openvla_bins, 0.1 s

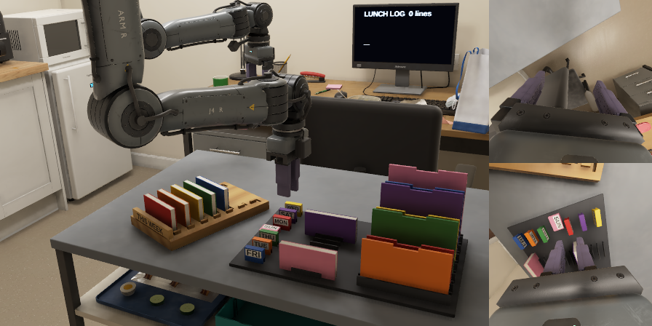R 93 52 1129, 3 93 36, 54 -32 78, 25. L 45 -228 1587, 4 93 36, -42 -31 85, 94. Base. Camera 1410, -4 -93 -36

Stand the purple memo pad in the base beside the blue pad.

144 132 122 128 122 126 68 128 128 128 128 128 128 255 128 128 128
